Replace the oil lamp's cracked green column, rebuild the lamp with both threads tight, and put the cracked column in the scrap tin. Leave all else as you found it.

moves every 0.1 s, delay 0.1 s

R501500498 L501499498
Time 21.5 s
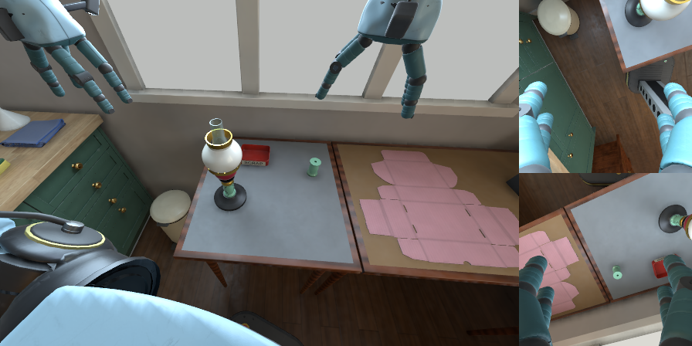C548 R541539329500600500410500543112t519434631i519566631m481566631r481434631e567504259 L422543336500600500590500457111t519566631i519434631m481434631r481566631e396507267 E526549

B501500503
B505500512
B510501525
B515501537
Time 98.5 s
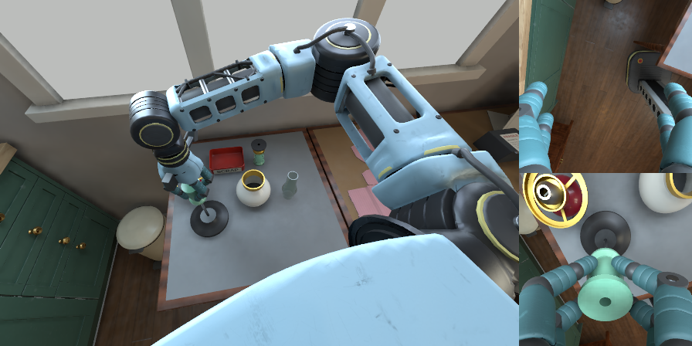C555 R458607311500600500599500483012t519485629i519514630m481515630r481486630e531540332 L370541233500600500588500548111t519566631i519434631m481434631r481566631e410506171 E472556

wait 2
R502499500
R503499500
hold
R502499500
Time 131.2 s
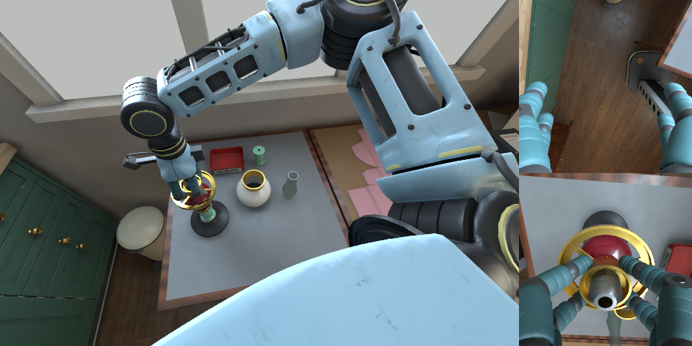C555 R458602311500600500486500599025t519480630i519521631m481521631r481479631e530523327 L370541233500600500588500548111t519566631i519434631m481434631r481566631e410506171 E472556

R502498499500562500500
R502498499500549500500t499509497i500484494m500483494r500517494
R502498499500531500500t500503499i500494498m500494498r500506498
Rt500499500i500501500m500501500r500499500
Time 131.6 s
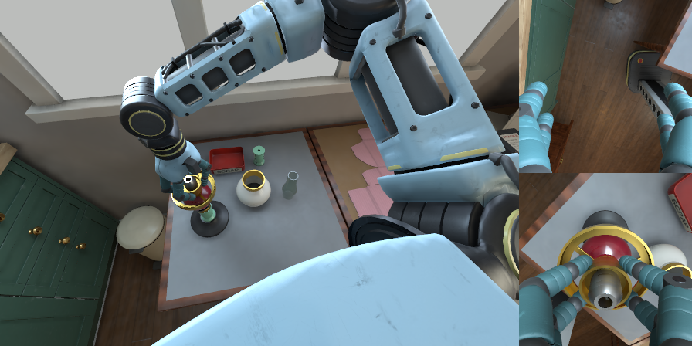C555 R458602311500600500555500584025t519480630i519521631m481521631r481478631e529519325 L370541233500600500588500548111t519566631i519434631m481434631r481566631e410506171 E472556

Rt500497500i500503500m500503500r500497500
R502498499501499501500t500495500i500505500m500505500r500495500
R502498499501486501500t500490500i500510500m500510500r500490500
R502499500500471500500t499490501i500511500r500492500e501504502
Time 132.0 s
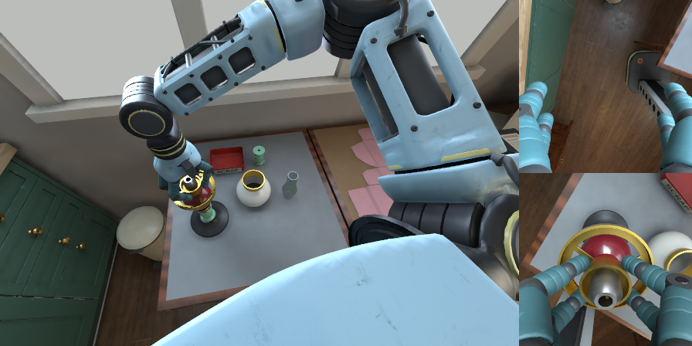C555 R458601311500600500565500576032t519476630i519524631m481524631r481475631e529519324 L370541233500600500588500548111t519566631i519434631m481434631r481566631e410506171 E472556

R501500500500454500500t499494501i500506500m500506500
R501500500500440500500r500498500
R501500500500432500500e502513507
R502500500500429500500
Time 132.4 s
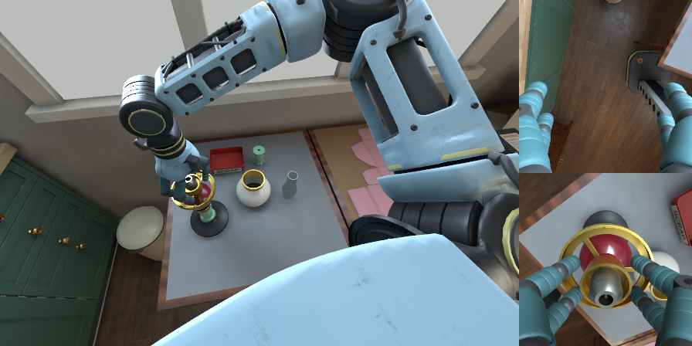C555 R458601311500600500528500596049t519467631i519533631m481532631r481468631e529521326 L370541233500600500588500548111t519566631i519434631m481434631r481566631e410506171 E472556

R502499500500428500500
R502499499500427500500e502513506
R501500500500427500500
R501500500500427500500e500511504
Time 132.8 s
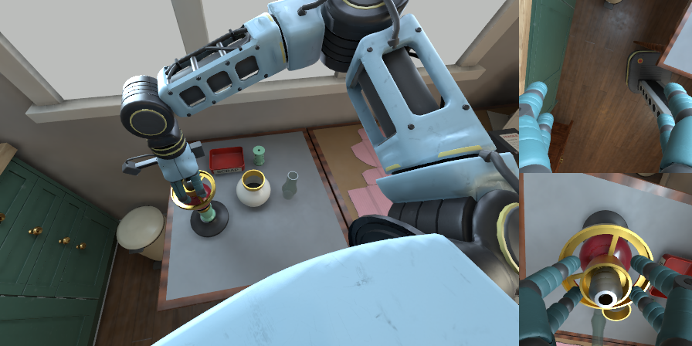C555 R458601312500600500459500591049t518467631i519533631m481532631r481468631e530525328 L370541233500600500588500548111t519566631i519434631m481434631r481566631e410506171 E472556

R501500500500427500500
R501499499500427500500
R502499499500427500500e500509503
R502500499500427500500
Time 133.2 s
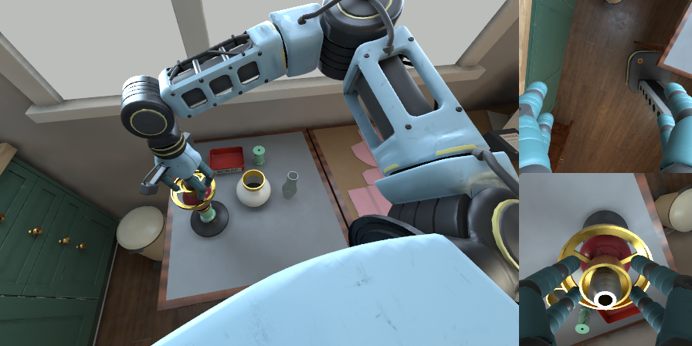C555 R458601312500600500402500522049t518467631i519533631m481532631r481468631e531529330 L370541233500600500588500548111t519566631i519434631m481434631r481566631e410506171 E472556

R502500500500426500500
R501500500500426500500e501510503
R501499500500427500500
R501499499500427500500e500508502
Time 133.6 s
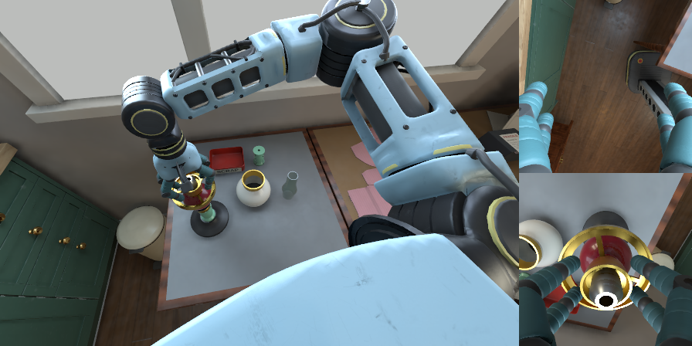C555 R458601311500600500412500452049t518467631i519533631m481532631r481468631e531533331 L370541233500600500588500548111t519566631i519434631m481434631r481566631e410506171 E472556

R502500499500427500500
R501500499500427500500e499505501
R502500500500427500500
R501499500500427500500
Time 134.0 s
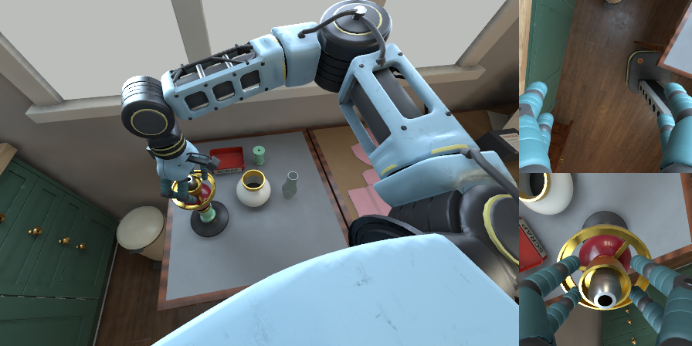C555 R458601311500600500485500401049t518467631i519533631m481532631r481468631e531535331 L370541233500600500588500548111t519566631i519434631m481434631r481566631e410506171 E472556

R502499500500427500500
R501500499500427501500e500506501
R502500500500427501500
R501500499500428501500t500505500i500495500m500495500r500505500
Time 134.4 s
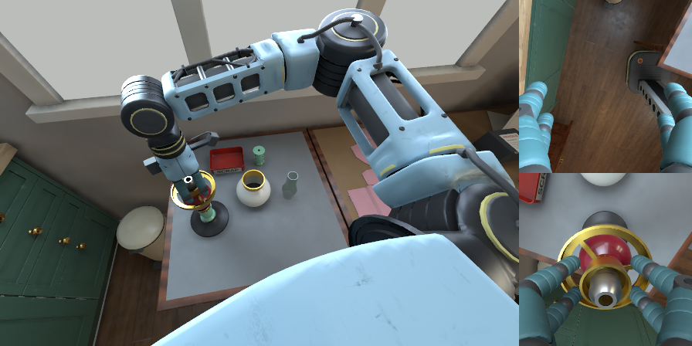C555 R458601312500600500562499422049t518467631i519533631m481532631r481468631e532538332 L370541233500600500588500548111t519566631i519434631m481434631r481566631e410506171 E472556

R502499499500438500500
R501499499501451500500t500510500i500490500m500490500r500510500e499502500
R502499500501469500500t500511500i500488500m500489500r500511500
Rt500504499i500494499m500494499r500506499
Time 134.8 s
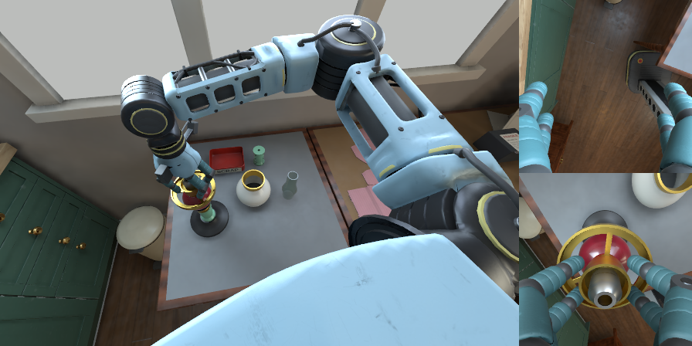C555 R458601311500600500598500482039t518473631i519528631m481527631r481473631e532539332 L370541233500600500588500548111t519566631i519434631m481434631r481566631e410506171 E472556

R502500500500493500500t500508497i500488496m500488496r500513496
Rt500513495i500481493m500480492r500520492
Rt500514495i500480493m500479492r500521492
Ri500482493
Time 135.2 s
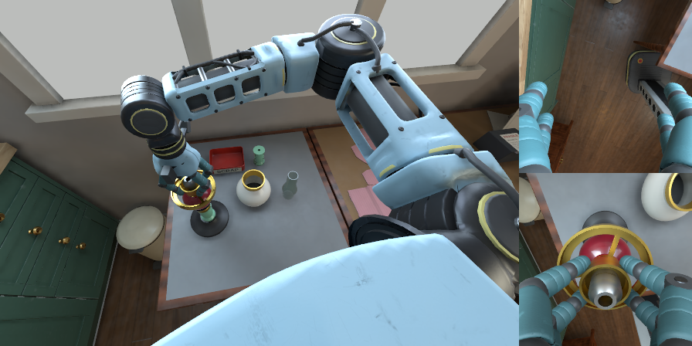C555 R458601311500600500600500497027t519478630i519521630m481522630r481478630e532539332 L370541233500600500588500548111t519566631i519434631m481434631r481566631e410506171 E472556

hold
hold
R501498499500514500500
R501498499500529500500
R501498499500547501500e499495499
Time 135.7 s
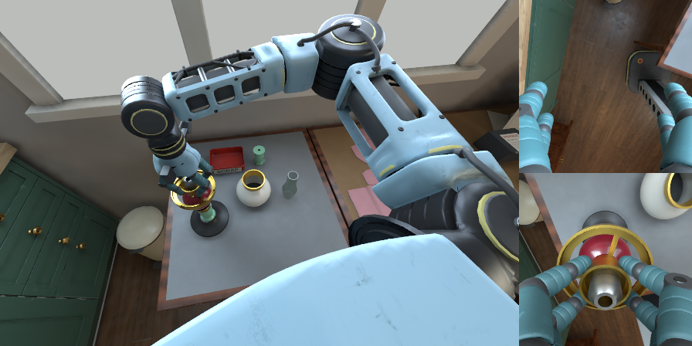C555 R458601311500600500600500494025t519479630i519521630m481521630r481479630e532539332 L370541233500600500588500548111t519566631i519434631m481434631r481566631e410506171 E472556

R502498499500560501500
R502498499500568500500
R502499500500571500500e498492498
R501499500500573500500
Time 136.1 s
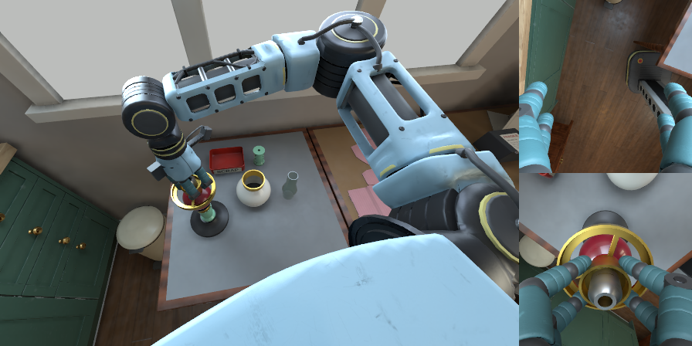C555 R458601311500600500573500431025t519479630i519521630m481521630r481479630e532538332 L370541233500600500588500548111t519566631i519434631m481434631r481566631e410506171 E472556

R502498500500573500500
R502498500500573500500e498493498
R502499500500573500500
R502499500500573500500
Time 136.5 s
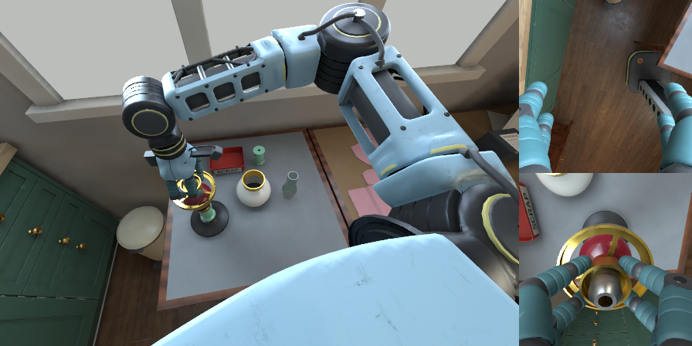C555 R458602311500600500500500400025t519479630i519521630m481521630r481479630e532536332 L370541233500600500588500548111t519566631i519434631m481434631r481566631e410506171 E472556

R502499500500574500500e497491497
R502498500500574500500
R502498500500574500500
R502498500500573500500e498490497
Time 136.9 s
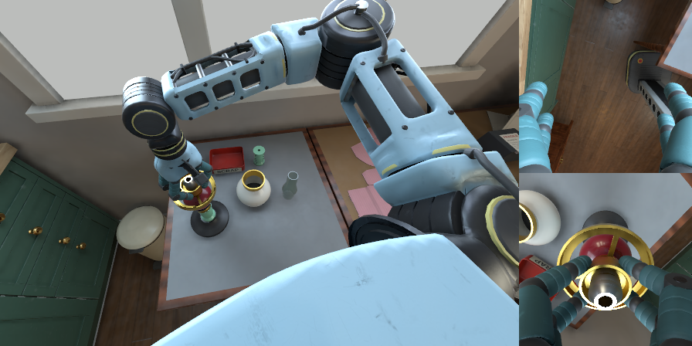C555 R458602311500600500426500433025t519479630i519521630m481521630r481479630e532533331 L370541233500600500588500548111t519566631i519434631m481434631r481566631e410506171 E472556

R502499500500573500500
R502499499500573500500e497489496
R502498499500574500500
R502499499500574500500e497488495
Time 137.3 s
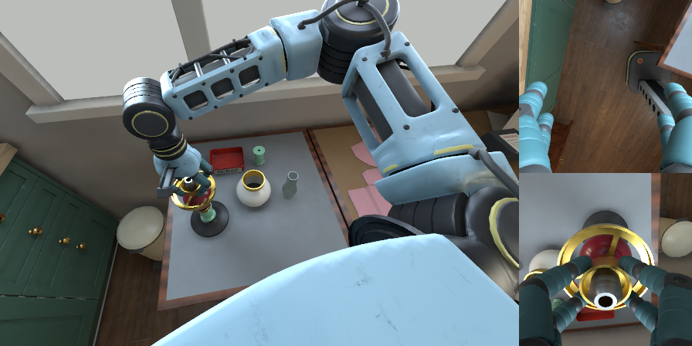C555 R458602311500600500400500508025t519479630i519521630m481521630r481479630e531531330 L370541233500600500588500548111t519566631i519434631m481434631r481566631e410506171 E472556

R502499500500573500500
R502498499500573500500
R502498499500573500500e497487494
R502499499500574500500
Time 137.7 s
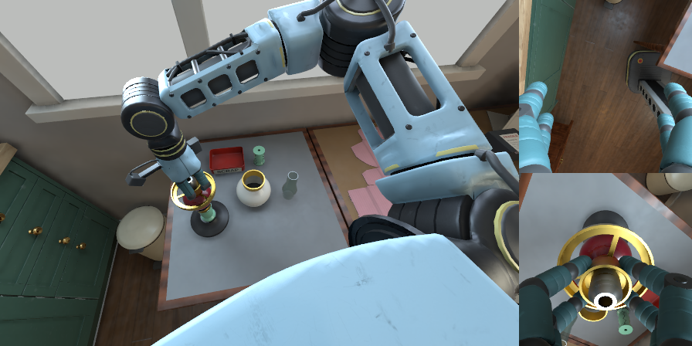C555 R458602311500600500438500579025t519479630i519521630m481521630r481479630e531527329 L370541233500600500588500548111t519566631i519434631m481434631r481566631e410506171 E472556

R502499500500572500500
R502498499500562500500e497488494
R502498499500549500500t499508498i501486496m501485495r501515495
R502498499500531501500t500503500i500495499m500495499r500505499
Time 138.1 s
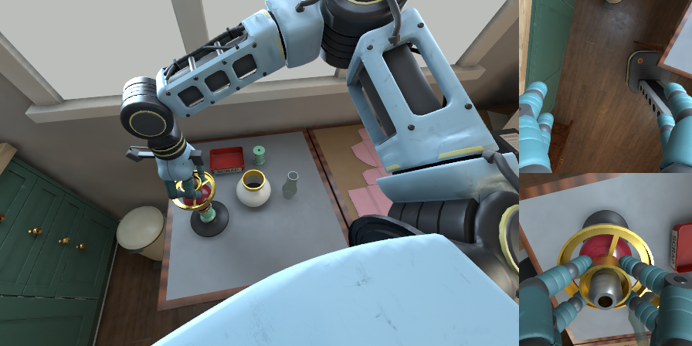C555 R458602311501600500509500600025t519479630i519521630m481521630r481479630e530523327 L370541233500600500588500548111t519566631i519434631m481434631r481566631e410506171 E472556

Rt500499500i500501500m500501500r500499500
Rt500497500i500503500m500503500r500497500
R502499499500499500500t500495500i500505500m500505500r500495500
R502499500500486500500t500491500i500509500m500509500r500490500
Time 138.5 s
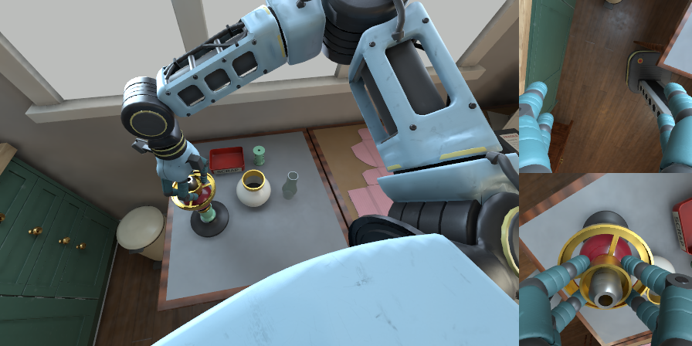C555 R458602311500600500529500596031t519476630i519523630m481524631r481477631e530521326 L370541233500600500588500548111t519566631i519434631m481434631r481566631e410506171 E472556

R501500500500471500500t499491500i500510500m500509500
R501500500500454500500t499495500i500507500m500506500r500494500e500509504
R501500500500440500500i500503500m500502500
R501500500500432500500
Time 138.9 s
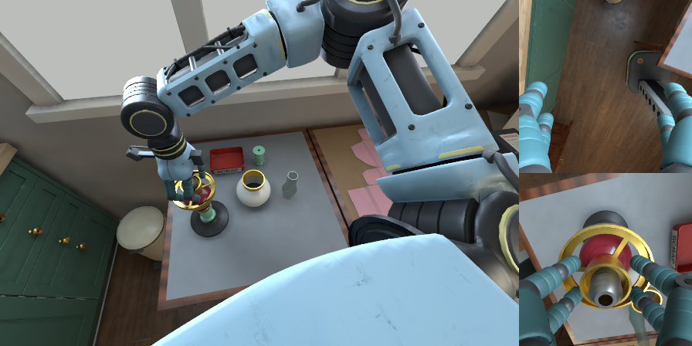C555 R458602312500600500495500600048t518468631i519532630m481532631r481468631e530523327 L370541233500600500588500548111t519566631i519434631m481434631r481566631e410506171 E472556

R501499500500429500500e502512505
R502499499500427500500
R502499499500427500500e501510504
R502500499500427500500
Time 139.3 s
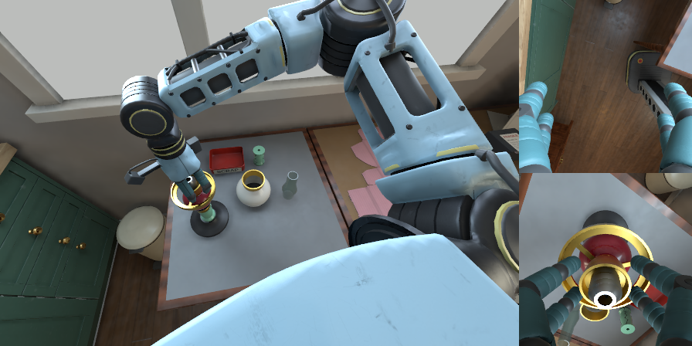C555 R458601311500600500425500566048t518468631i519532630m481532631r481468631e530527329 L370541233500600500588500548111t519566631i519434631m481434631r481566631e410506171 E472556

R501500500500427500500i500500501
R501500500500427500500e500510503
R501500500500427500500
R502500499500427500500
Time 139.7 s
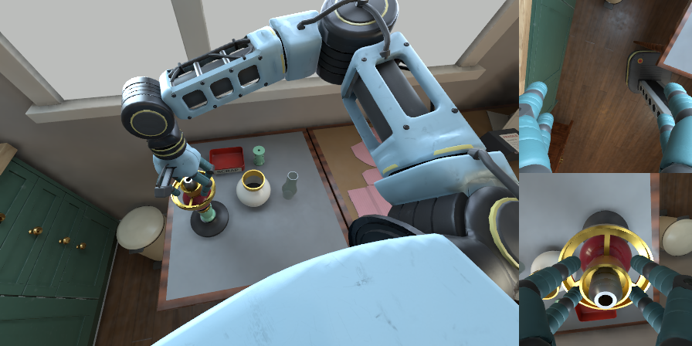C555 R458602312500600500400500490048t518468631i519533631m481532631r481468631e531531330 L370541233500600500588500548111t519566631i519434631m481434631r481566631e410506171 E472556

R502499499500427500500e500508502
R502499499500427500500
R501499500500427500500e501507502
R501500500500426500500
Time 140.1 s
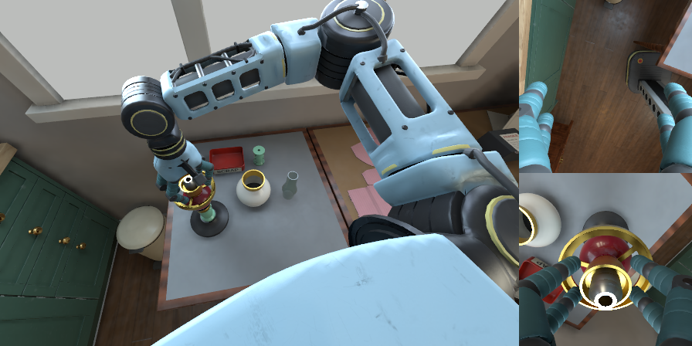C555 R458601311500600500440500420048t518468631i519533631m481532631r481468631e531533331 L370541233500600500588500548111t519566631i519434631m481434631r481566631e410506171 E472556

R501500500500426500500e499505501
R502500500500427500500
R502500499500427500500
R502500499500427500500
